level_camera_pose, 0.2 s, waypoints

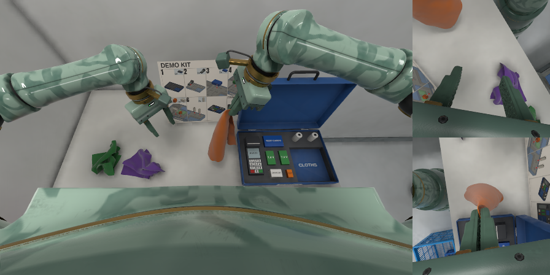R 75 373 276, -29 96 -3, -13 -1 99, 2. L -138 449 268, 21 96 -19, -72 2 -69, 55. Base. Head 0 63. Camera 740, 0 89 45, 100 0 0
R519593319471596497487499599002 L465612317521596481428502431055 B500500500 E500500

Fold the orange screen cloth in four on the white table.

R519593318472596498490500599000 L465615316528594479438502422055
